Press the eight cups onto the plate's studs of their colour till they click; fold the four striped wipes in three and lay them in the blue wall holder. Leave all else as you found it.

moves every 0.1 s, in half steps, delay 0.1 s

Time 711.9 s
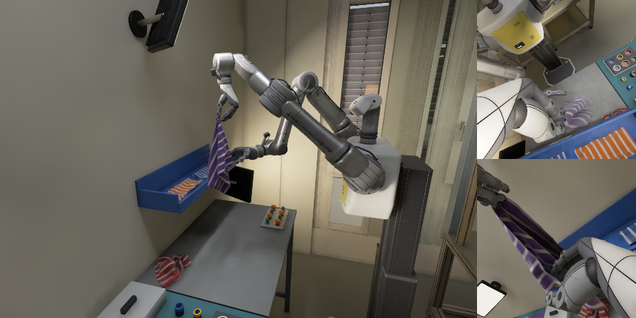C516 R493585538457521412410500544026t515530634i525572635m507572635r489573631e580503579 L479539542448585510417447514000t517455635i525444636m507446637r489449632e536514484

Lt502478491
R502498499 Lt502478491
Lt502478491
Lt502478491
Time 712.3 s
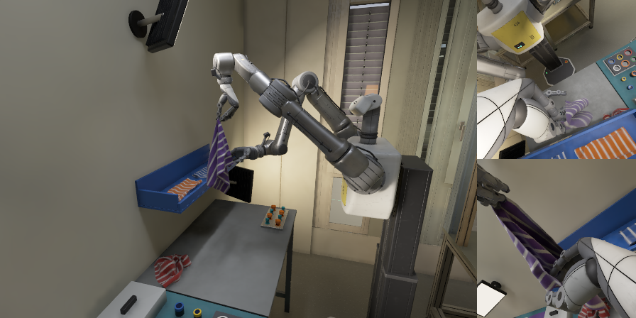C516 R493585538457521412410500544026t515530634i525572635m507572635r489573631e580503579 L479539542448585510417447514000t517455635i525444636m507446637r489449632e536514484

Lt502478491
Lt502478491
Lt502478491
Lt502478491
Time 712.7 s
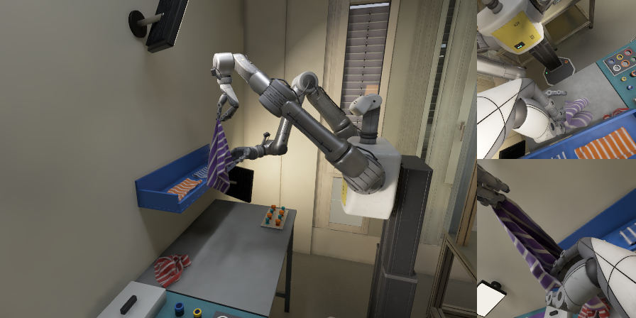C516 R493585538457521412410500544026t515530634i525572635m507572635r489573631e580503579 L479539542448585510417447514000t517455635i525444636m507446637r489449632e536514484

Lt502478491
Lt502478491
Lt502478491
R503498497 Lt502478491
R503498495e494504481 Lt502478491
R500498494e494504470 Lt502478491
R499498492e494504470 Lt502478491
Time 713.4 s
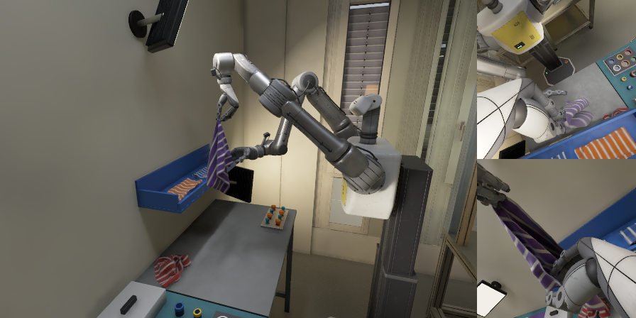C516 R493585538457521412410500544026t515530634i525572635m507572635r489573631e580503577 L479539542448585510417447514000t517455635i525444636m507446637r489449632e536514484

R500500494e494506475 Lt502478491
R503500495e494504477 Lt502478491
Lt502478491
Lt502478491
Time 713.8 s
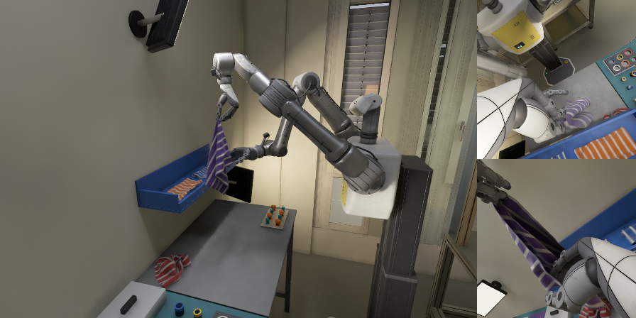C516 R493586536457521412410500543026t515530634i525572635m507572635r489573631e580503571 L479539542448585510417447514000t517455635i525444636m507446637r489449632e536514484

Lt502478491
Lt502478491
R502498499 Lt502478491
Lt502478491
Lt502478491
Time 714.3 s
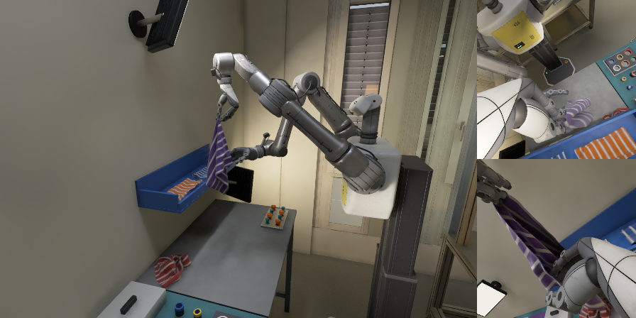C516 R493586536457521412410500544026t515530634i525572635m507572635r489573631e580503571 L479539542448585510417447514000t517455635i525444636m507446637r489449632e536514484

Lt502478491
Lt502478491
Lt502478491
Rt500502500i500499500m500497500r500498500 Lt502478491
Rt501505500i500496500m500495500r500495500 Lt502478491
Rm500495500 Lt502478491
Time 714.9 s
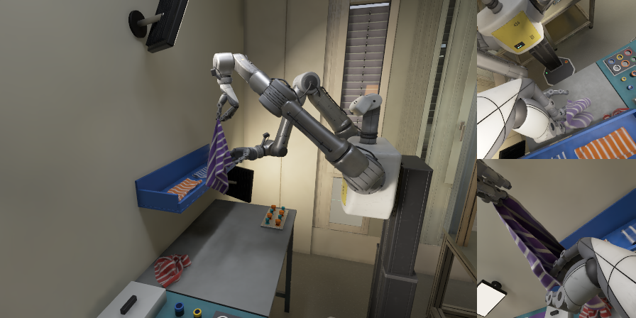C516 R493586536457521412410500544025t515530634i525572635m507571635r489573631e580503571 L479539542448585510417447514000t517455635i525444636m507446637r489449632e536514484

Rt501504500i500496500m500495500r500495500 Lt502478491
Rt501504500i500496500m500495500r500495500 Lt502478491
Rt501504500i500496500m500495500r500495500 Lt502478491
Rt501504500i500496500m500495500r500495500 Lt502478491
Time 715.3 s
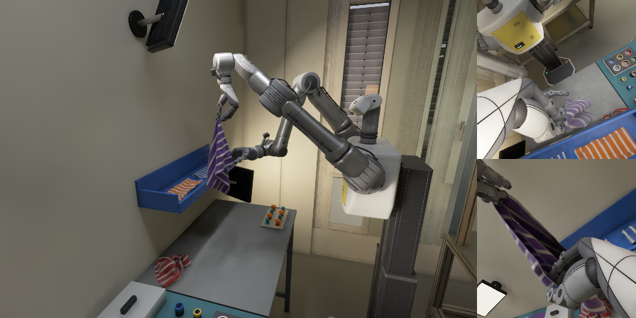C516 R493586536457521412410500544014t516536634i525567635m506564635r489566631e580503571 L479539542448585510417447514000t517455635i525444636m507446637r489449632e536514484

Rt501504500i500496500m500495500r500495500 Lt502478491
Rt501504500i500496500m500495500r500495500 Lt502478491
Rt501504500i500495500m500494500r500495500 Lt502478491
Rt501504500i500495500m500494500r500495500 Lt502478491
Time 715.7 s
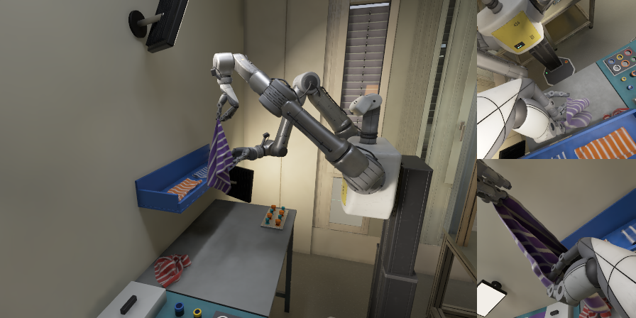C516 R493586536457521412410500544003t517541634i525562635m506558636r489560631e580503571 L479539542448585510417447514000t517455635i525444636m507446637r489449632e536514484

Rt501504500i500495500m500495499r500495500 Lt502478491
Rt501504500i500495500m500496499r500495500 Lt502478491
Rt501506500i500494499 Lt502478491
Rt501505499i500495499m500498499 Lt502478491
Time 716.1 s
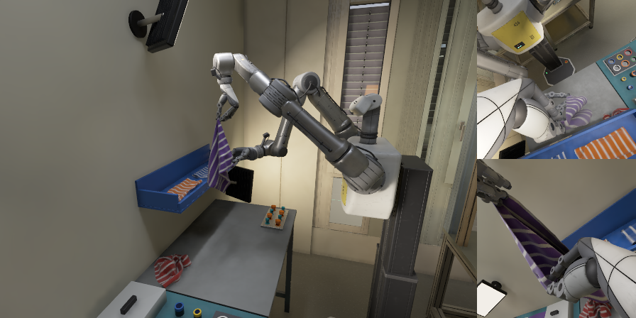C516 R493586536457521412410500544000t517542635i525557636m507554636r489553632e580503571 L479539542448585510417447514000t517455635i525444636m507446637r489449632e536514484

Rt502513495i498492497m499494497 Lt502478491
Rt503521492i497488495m499492496 Lt502478491
Rt503526489i496486494m499491495 Lt502478491
Rt503526490m499492496 Lt502478491
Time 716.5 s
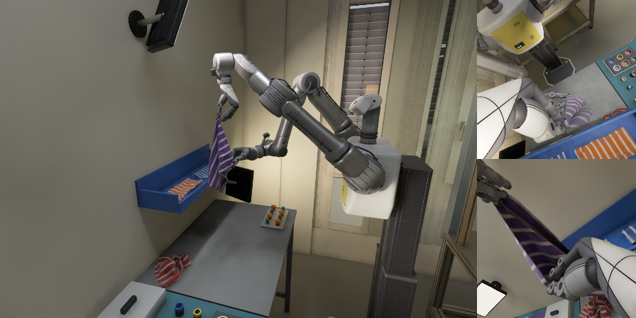C516 R493586536457521412410500544000t517543635i526555636m506553636r489552631e580503571 L479539542448585510417447514000t517455635i525444636m507446637r489449632e536514484

Rt503525490 Lt502478491
Rt503524490 Lt502478491
Rt503524490 Lt502478491
Rt503524490 Lt502478491
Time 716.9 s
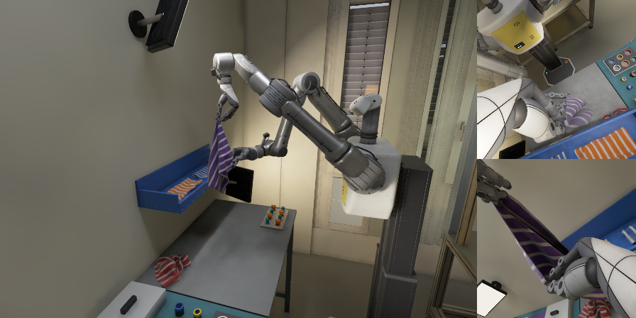C516 R493586536457521412410500544000t517545635i525555636m505552636r489552631e580503571 L479539542448585510417447514000t517455635i525444636m507446637r489449632e536514484

Rt503524490 Lt502478491
Rt503524490 Lt502478491
Rt503524490 Lt502478491
Rt503524490 Lt502478491
R503498503t503524490 Lt502478491
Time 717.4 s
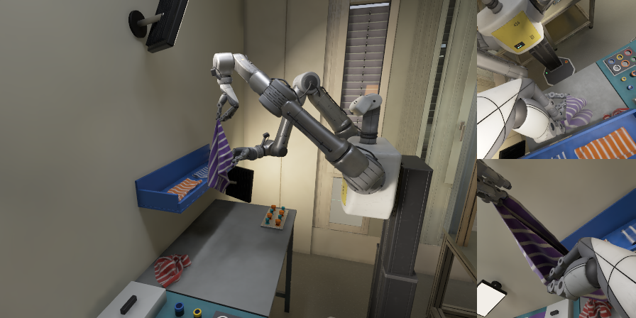C516 R493586536457521412410500544000t517545635i525555636m505552636r489552631e580503571 L479539542448585510417447514000t517455635i525444636m507446637r489449632e536514484

Rt503524490 Lt502478491
Rt503524490 Lt502478491
Rt503524490 Lt502478491
Rt503524490 Lt502478491
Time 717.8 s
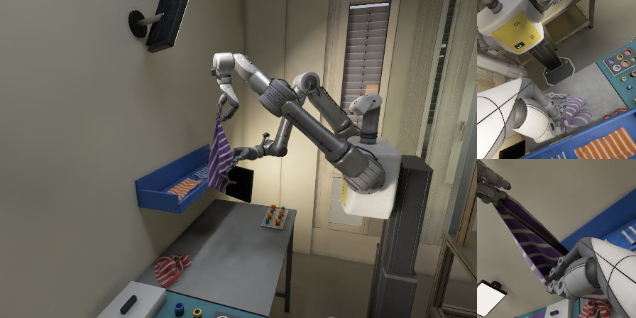C516 R493586536457521412410500544000t517545635i525555636m505552636r489552631e580503571 L479539542448585510417447514000t517455635i525444636m507446637r489449632e536514484

Rt503524490 Lt502478491
Rt503524490 Lt502478491
Rt503524490 Lt502478491
Rt503524490 Lt502478491
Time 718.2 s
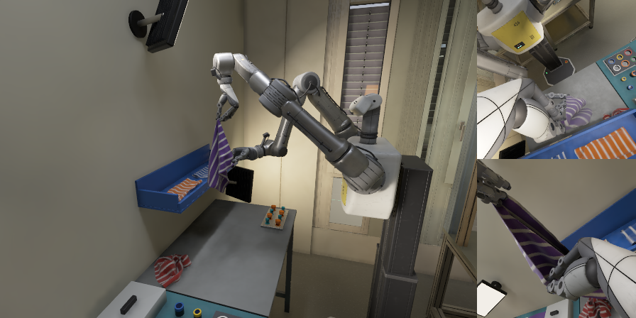C516 R493586536457521412410500544000t517545635i525555636m505552636r489552631e580503571 L479539542448585510417447514000t517455635i525444636m507446637r489449632e536514484

Rt503524490 Lt502478491
Rt503524490 Lt502478491
R501498502500494500500t503524490 Lt502478491
R498498507500488500500t503524490e489510556 Lt502478491
R497498511500480500500t503524490e487516593 Lt502478491
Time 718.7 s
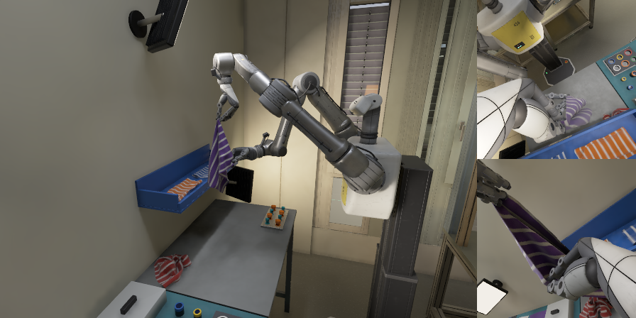C516 R492586536460521411409500541000t517545635i525555636m505552636r489552631e580503572 L479539542448585510417447514000t517455635i525444636m507446637r489449632e536514484

R495498516500474500500t503524490e489524618 Lt502478491
R496496518500472500500t503524490e492534627 Lt502478491
R496496518500470500500t503524490e495544626 Lt502478491
R497494516500470500500t503524490e497554623 Lt502478491
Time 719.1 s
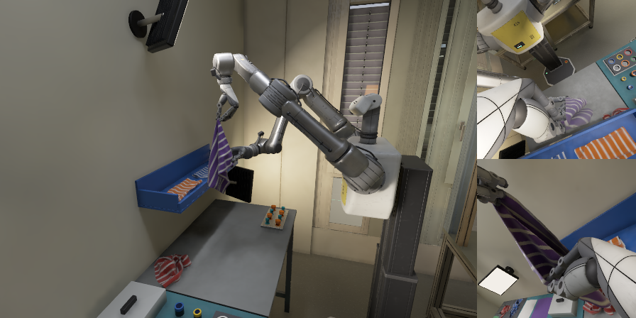C516 R492585539476521405403500525000t518545635i525556636m505552636r489552631e578507593 L479539542448585510417447514000t517455635i525444636m507446637r489449632e536514484

R496494514500470500500t503524490e497562619 Lt502478491
R496494514500472500500t503523490e496568609 Lt502478491
R496496514500476500500t503523490e497570592 Lt502478491
R497498511500482500500t503523490e496562569 Lt502478491
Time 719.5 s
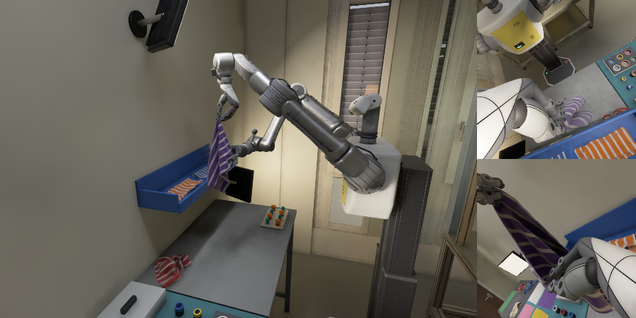C516 R491585541496521402400501504000t518545635i525556636m505552636r489552631e578517616 L479539542448585510417447514000t517455635i525444636m507446637r489449632e536514484

R498498507498488501500t503523490e497548547 Lt502478491
R501496502t503523490 Lt502478491
R504496499501498502500t503523490 Lt502478491
R503496497t503523490 Lt502478491
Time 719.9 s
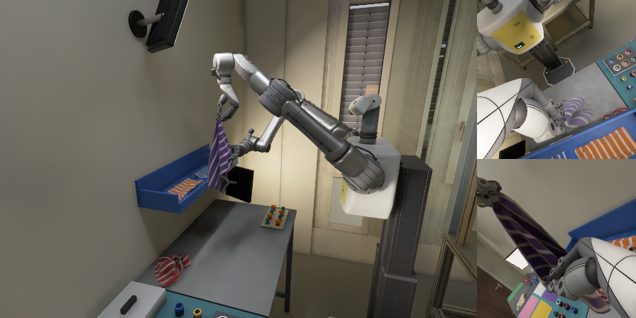C516 R491585543503520402400501497000t518546635i525556636m505552636r489552631e578526626 L479539542448585509417447515000t517455635i525444636m507446637r489449632e536514484

R503498497500500500500t503523490 Lt502478491
R501500497t503523490 Lt502478491
Rt503523490 Lt502478491
Rt503523490 Lt502478491
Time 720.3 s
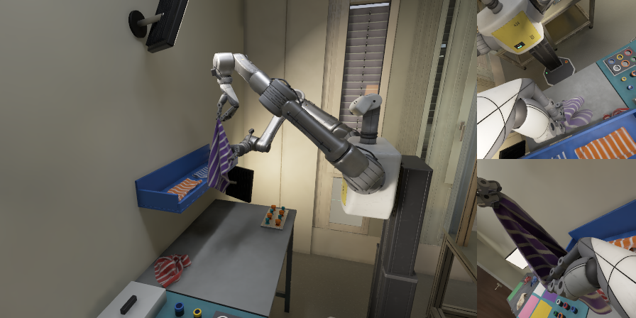C516 R491585543503521402400500497000t518546635i525556636m505552636r489552631e578526626 L479539542448585510417447514000t517455635i525444636m507446637r489449632e536514484

Rt503523490 Lt502478491
Rt503523490 Lt502478491
Rt503523490 Lt502478491
Rt503523490 Lt502478491
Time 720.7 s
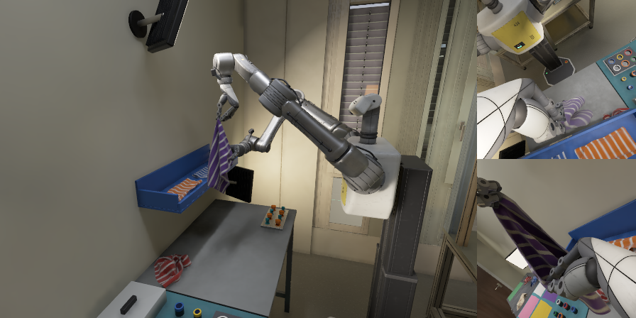C516 R490585543503521402400500497000t518546635i525556636m505552636r489552631e578526626 L479539542448585509417447514000t517455635i525444636m507446637r489449632e536514484

Rt503523490 Lt502478491
Rt503523490 Lt502478491
Rt503523490 Lt502478491
Rt503523490 Lt502478491
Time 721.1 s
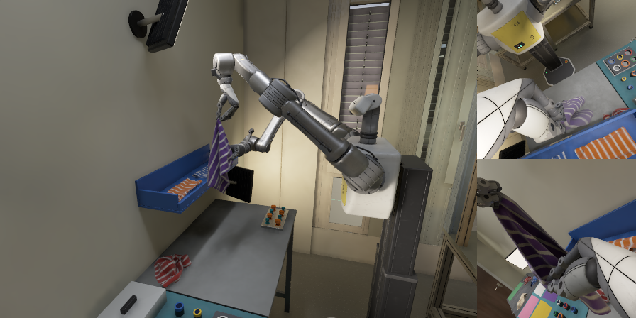C516 R490585543503521402400500497000t518546635i525556636m505552636r489552631e578526626 L479539542448585510417447514000t517455635i525444636m507446637r489449632e536514484

Rt503523490 Lt502478491
Rt503523490e496512508 Lt502478491
Rt503523490e500534532 Lt502478491
Rt503523490e504560556 Lt502478491
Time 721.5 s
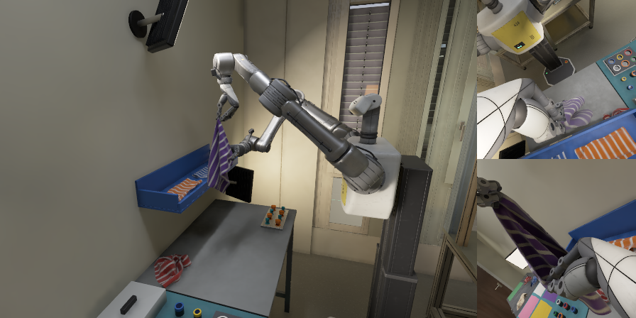C516 R490585543503521402400500497000t518546635i525556636m505552636r489552631e578526626 L479539542448585510417447514000t517455635i525444636m507446637r489449632e536514484

Rt503523490e505578566 Lt502478491
Rt503523490e506582561 Lt502478491
Rt503523490e505584553 Lt502478491
Rt503523490e502582544 Lt502478491
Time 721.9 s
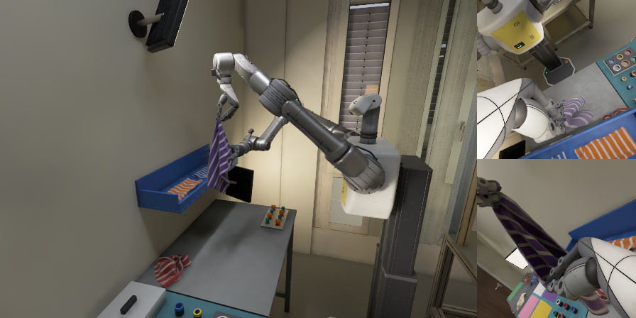C516 R490585543503521402400501497000t518546635i525556636m505552636r489552631e580539638 L479539542448585509417447515000t517455635i525444636m507446637r489449632e536514484

Rt503523490e499578534 Lt502478491
Rt503523490e497564524 Lt502478491
Rt503523490 Lt502478491
Rt503523490e497534509 Lt502478491
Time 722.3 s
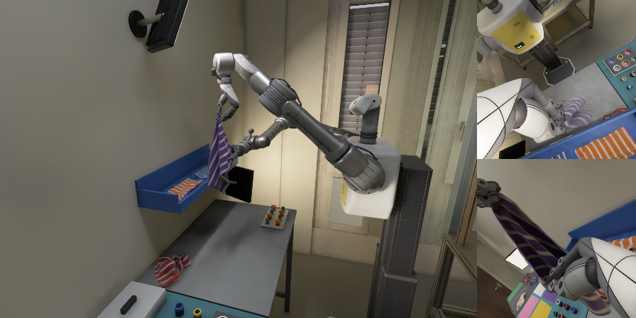C516 R490585543503521402400500497000t518546635i525556636m505552636r489552631e581552645 L479539542448585510417447514000t517455635i525444636m507446637r489449632e536514484

Rt503523490 Lt502478491
Rt503523490 Lt502478491
Rt503523490 Lt502478491
Rt503523490 Lt502478491
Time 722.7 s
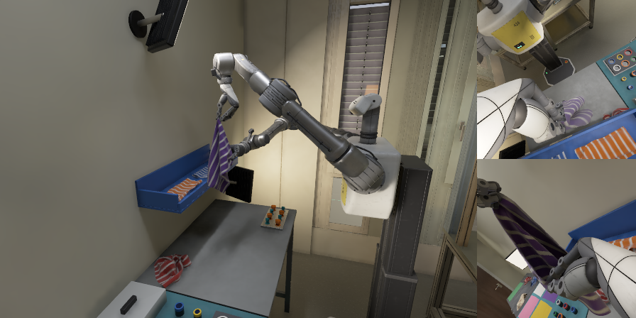C516 R490585543503521402400500497000t518546635i525556636m505552636r489552631e581554646 L479539542448585509417447515000t517455635i525444636m507446637r489449632e536514484

Rt503523490 Lt502478491
Rt503523490 Lt502478491
Rt503523490 Lt502478491
Rt503523490 Lt502478491
Rt503523490 Lt502478491
Rt503523490 Lt502478491
Rt503523490 Lt502478491
Rt503523490 Lt502478491
Rt503523490 L503498497500498500500t502478491
R506496498504500501500t503523490 L505498496499492498500t502478491
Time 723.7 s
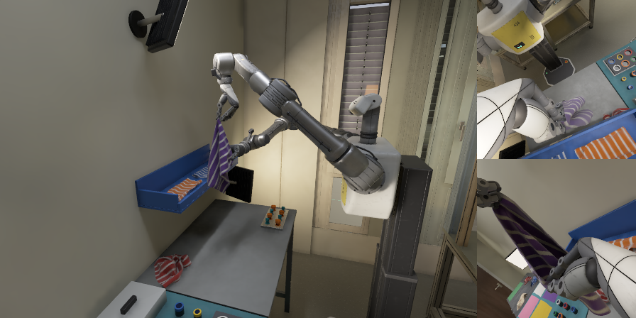C516 R490585543503521402400500497000t518546635i525556636m505552636r489552631e581554646 L479539542448585509417447514000t517455635i525444636m507446637r489449632e536514484

R509496501509498501500t503523490 L507500496499486496500t502478491
R514494504513498502500t503523490 L509502495498476494500t502478491e507502527
R516492509517498501500t503523490 L511502496499470492500t502478491e509500528
R516488511522498501500t503523490 L513500496500466494500t502478491e506500525
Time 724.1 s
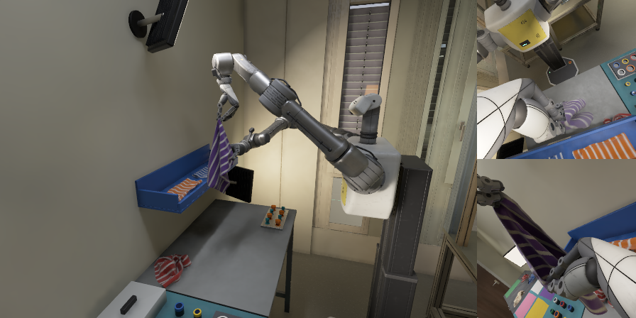C516 R491585544504526403400500496000t518546635i526556636m505552636r489552631e582551646 L480539542449586503414449506000t517455635i525444636m507447637r489449632e537514486

R516490511522498503500t502523491 L513500496500466494500t502478491e501506523
R518490511524498503500t502523491 L511502494501466491500t502478491e499510522
R517488513524498503500t502523491 L509502497503466491500t502478491
R515488514526496502500t502522490 L509502497504466492500t502478491
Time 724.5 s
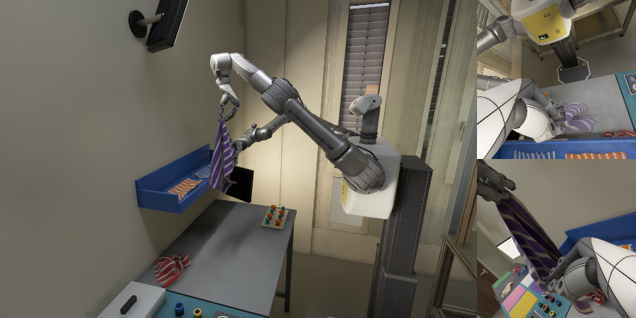C516 R494583547504540408400499495000t518546635i526557636m505552636r489552631e587542645 L482539541455589492412454485000t518455635i525444636m507447637r489449632e538513488

R515488514526496502500t502522490e512490504 L509502497502466493500t502478491
R516486516526498502500t502522490e513486502 L509502497502466493500t502478491
R518484515526498502500t502522491e515482499 L510500499504466492500t502478491
R518484515526496502500t502522491e512484498 L513500500506466494500t502478491
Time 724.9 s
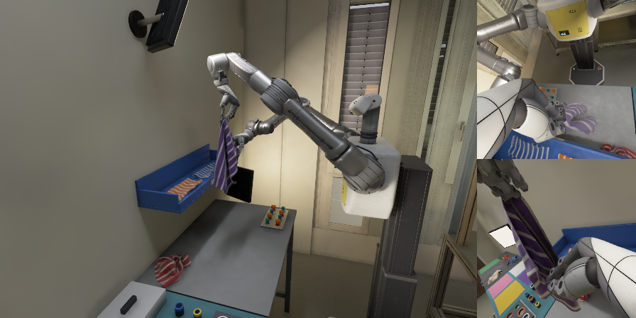C516 R497582552505556417400499493000t518546634i526557636m505552636r489552631e591535645 L483540541463591483417459463000t518455635i525444636m507447637r489449632e538514488

R516484516528496501500t502522491e509482495 L512500498506466494500t502478491
R514484516528498501500t502522491e509482495 L510500499508466491500t502478491
R515484518528498503500t502522491e509482495 L508500499509466489500t502478491
R515482518528496503500t502522491e508482493 L506502500511466488500t502478491
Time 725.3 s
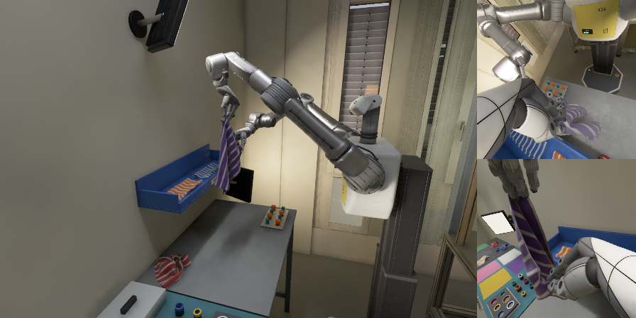C516 R500579556506570429400499491000t518546635i526557636m505551635r489552631e595530644 L485540541473594478426465442000t518455635i525444636m507447637r489449632e537513485

R513482521528496501500t502522491e508480491 L507502502511466490500t502478491
R513480519528496501500t502522491 L509500501513466489500t502478491e484512470
R513482521527498504500t502522491 L509498501514466491500t502478491e480516458
R513482521522498503500t502522491 L509500501516466491500t502478491e479518454
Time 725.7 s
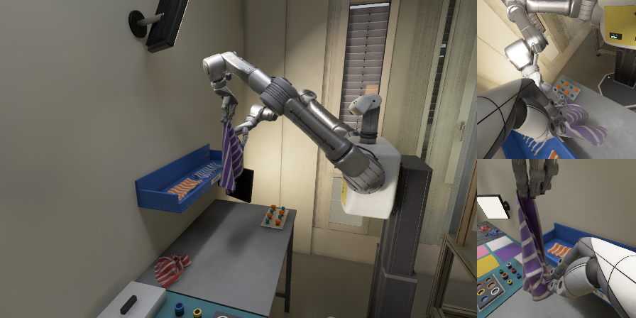C516 R502577562506583444401500488000t518546635i526557636m505551635r489552631e598525643 L487541543486597480441476423000t518455635i525444636m507447637r489449632e536513479

R512480523518500503500t502522491 L508500504516468492500t502478491e482516453
R513480525514500504500t502522491 L508498506515468493500t502478491e483516455
R511480528514500504500t502522491 L507498508515466495500t502478491e484516451
R512482530514500504500t502522491 L509498508517466494500t502478491e487516447
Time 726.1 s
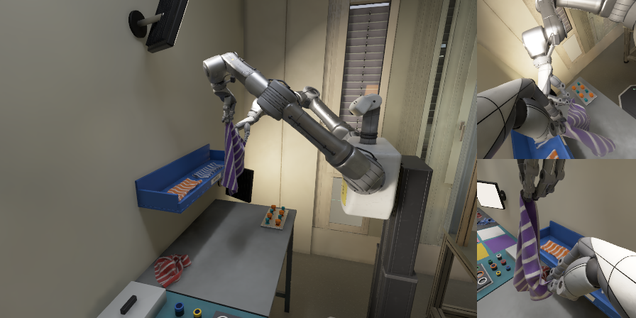C516 R504573568504590456401499488000t518546635i526557636m505551635r489552631e602522643 L488541544495599488460487409000t518455635i525444636m507447637r489449632e533515469

R512480530514500504500t502522491 L509498508518466496500t502478491
R511478528516500503500t502522491 L509498508516466497500t502478491
R510476530516502503500t502522491 L509498509515466499500t502478491
R511476532515502506500t502522491 L508498512513466500500t502478490
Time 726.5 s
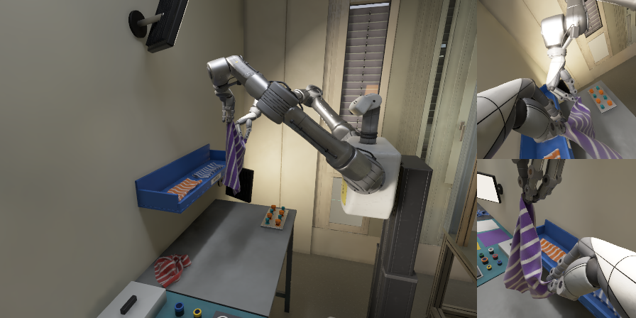C516 R506570575502594465401497488000t518546635i526557636m505551635r489552631e606520644 L489541547500600498483498401000t518455635i525444636m507447637r489449632e533516458

R509476533515500506500t502522491 L507498515513466500500t502478490
R509478533514500504500t502522491 L508496516511466501500t502478491
R507476534516500503500t502522491 L507498515511466503500t502478491e523478482
R508476535516500503500t502522491 L508498516511466503500t502478491
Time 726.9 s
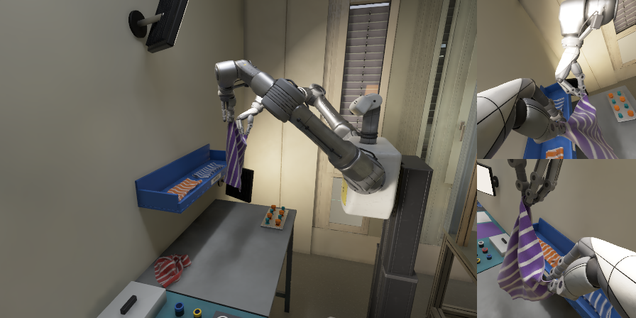C516 R507565582498597475401495488000t518546635i526557636m505551635r489552631e610519645 L490541550500600506508506400000t518455634i525444636m507447637r489449632e536514451

R509474535516500503500t502522491e512490498 L509496516509466503500t502478491
R509472535514502504500t502522491e512490498 L510496518509464503500t502478491
R508472535515502506500t502522491e510492499 L508496518510464505500t502478491
R506472538516500505500t502522491e508496499 L507498521510466505500t502478491
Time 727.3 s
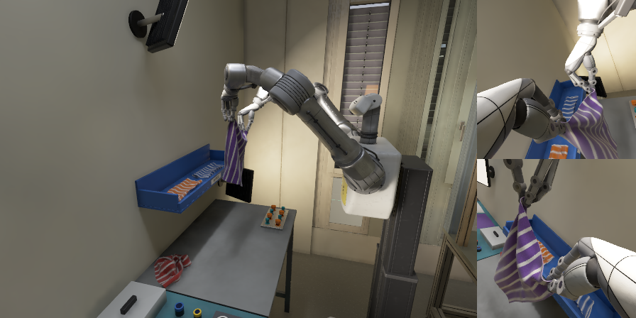C516 R508560590496599485401494488000t518546635i526557636m505551635r489552631e614517645 L491540555497599513532513406000t518455634i525444636m507448637r489449632e542507448

R504472539516500503500t502522491e508496497 L508498523509466508500t502478491
R504472539514500504500t502522491 L508498523509466508500t502478491
R506470536513502506500t502522491 L508496523509466508500t502478491
R506468538508506512500t502522491 L508496525507466508500t502478491e547460541
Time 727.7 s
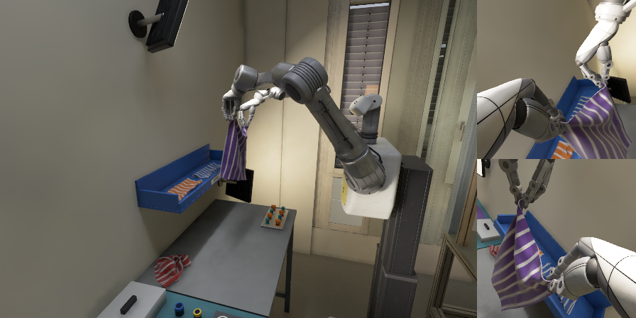C516 R508555599492600495401492488000t518546635i526557636m505551635r489552631e617516645 L492540560489598517553520418000t518455634i525444636m507448636r489449632e551499451

R507468540504510518500t502522491 L510496524507466508500t502478491e538468544
R508468542501512521500t502522491 L509496527507466508500t502478491e529476543
R508468542500512519500t502522491 L509496527507464508500t502478491e521484544
R505466540500512519500t502522491 L507496527507464508500t502478491e511490547
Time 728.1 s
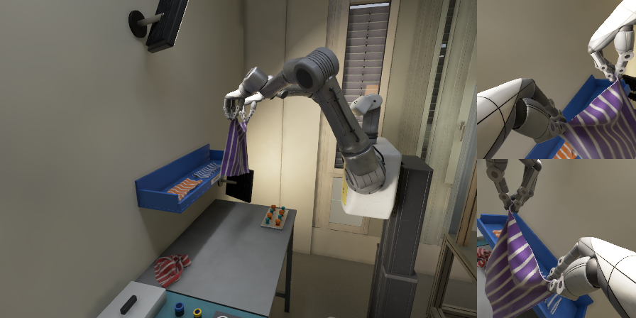C516 R509548608481598499402481493000t518546635i526557636m505551635r489552631e623517648 L493540565480596519570527434000t518455634i525444636m507448636r489449632e560492458

R502466539500512519500t502522490 L507498527505466509500t502478491e503496547
R503470535500510519500t502523490 L506496523505470509500t502478491e496502544
R504474526499508517500t502523490 L507496521505474509500t502478491e492506539
R504478518500506513500t502523490 L505496515504480507500t502478491e490508533
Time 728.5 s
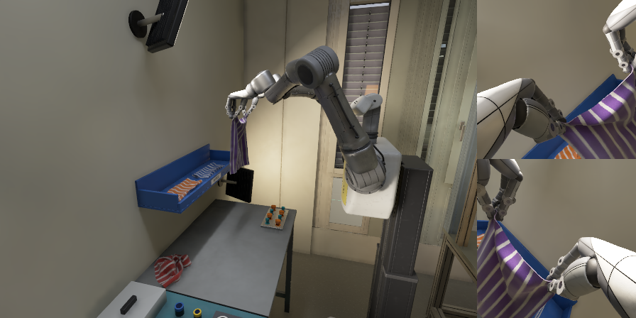C516 R509542617468595501405468501000t518546635i526557636m505550635r489552631e629520652 L493539571470594516582534454000t518455634i525444636m507448636r489449632e562491467

R502484512501506508500t502523490 L505498509501486504500t502478491e489508525
R501492504t502523490 Lt502478491
R501496497t502523490 L501498496501498502500t502478491
Rt502523490 Lt502478491
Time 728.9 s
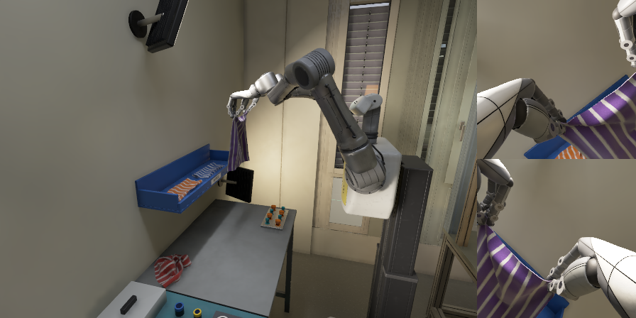C516 R509539621462593502407462505000t518546635i526557636m505550635r489552631e632521653 L494539574466593514585537463000t518455634i525444636m507448636r489449632e561492471

Rt502523490 Lt502478491
Rt502523490 Lt502478491
Rt502523490 L504498499t502478491
R503498495t502523490 Lt502478491
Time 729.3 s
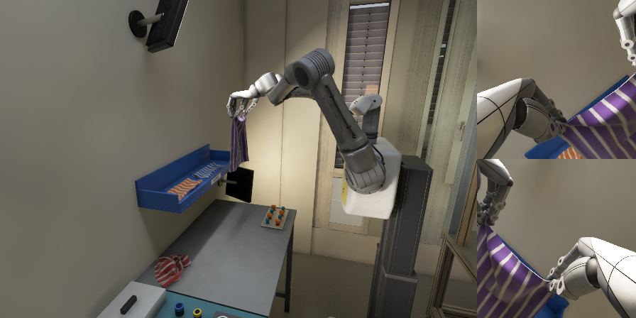C516 R509539621462593502407462505000t518546635i526557636m505550635r489552631e632521653 L494539574465593515585538463000t518455634i525444636m507448636r489449632e561491471

R502498493t502523490 Lt502478491
Rt502523490 Lt502478491
Rt502523490 Lt502478491
Rt502523490 Lt502478491
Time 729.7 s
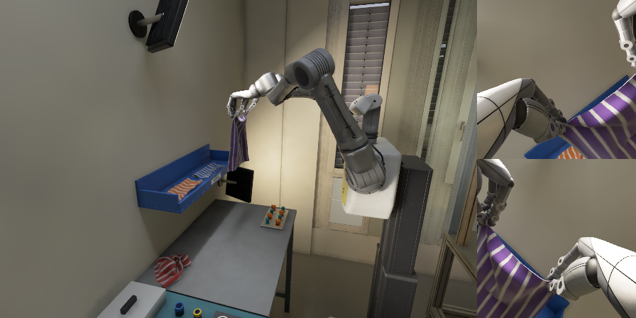C516 R509539620463593502407462505000t518546635i526557636m505550635r489552631e632521653 L494539574465593514585538463000t518455634i525444636m507448636r489449632e561491471

Rt502523490 Lt502478491
Rt502523490 Lt502478491
Rt502523490 Lt502478491
Rt502523490 Lt502478491
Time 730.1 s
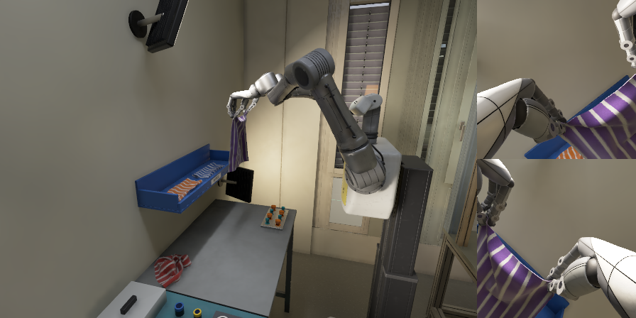C516 R509539620463593502407462505000t518546635i526557636m505550635r489552631e632521653 L494539574465593515585538463000t518455634i525444636m507448636r489449632e561491471

Rt502523490 Lt502478491
Rt502523490 Lt502478491
Rt502523490 Lt502478491
Rt502523490 Lt502478491
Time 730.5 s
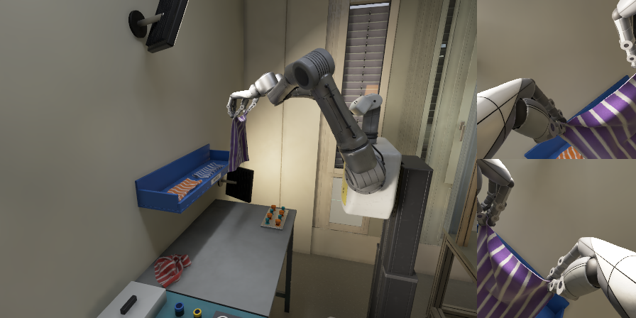C516 R509539620463593502407462505000t518546635i526557636m505550635r489552631e632521653 L494539574465593515585538463000t518455634i525444636m507448636r489449632e561491471

Rt502523490 Lt502478491
R499496498t502523490 L499498498t502478491
R488494508501500502500t502523490 L487496504501500502500t502478491
R475492521500500506500t502523490 L473494515503500503500t502478491
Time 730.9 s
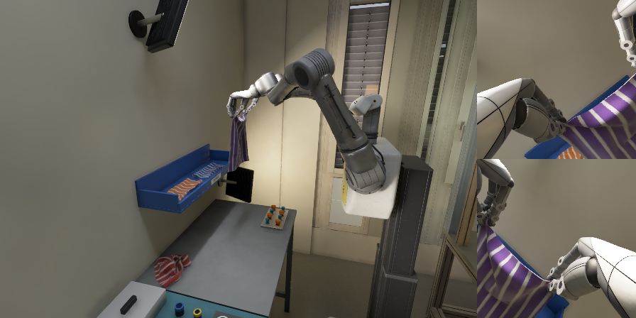C516 R508538621462593502407462505000t518546635i526557636m505550635r489552631e632521653 L493539575465593515585538463000t518455634i525444636m507448636r489449632e561492471

R459490537501500508500t502523490 L456492525504498507500t502478491
R450488546501500510500t503523490 L444490533505498509500t502478491
R445486550501500510500t503523490e467504496 L438488535506500511500t502478491e473524547
R444486546502500512500t503523490e464502493 L439490533506500511500t502478491e473526547
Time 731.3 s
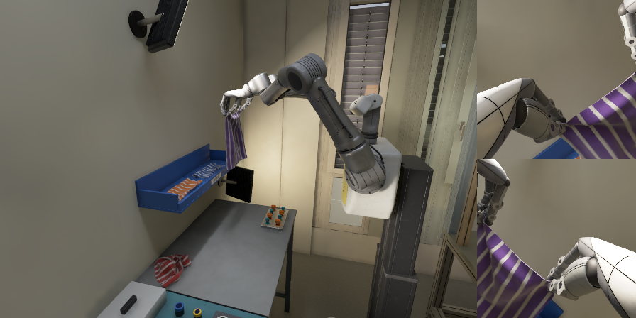C516 R499536629457590502410457504000t518546635i526557636m505550635r489552631e627522653 L483537581461591516584542465000t518455634i525444636m507448636r489449632e557495477

R441490537502500512500t503523490 L439494527506500511500t502478491e470530544
R437494527502500512500t503523490 L435496521506500511500t502478491e465536541
R432500523502500512500t503523490 L432500518506500511500t502478491e463538540
R429502521502502512500t503523490 L430504519505500509500t502478491e463542540
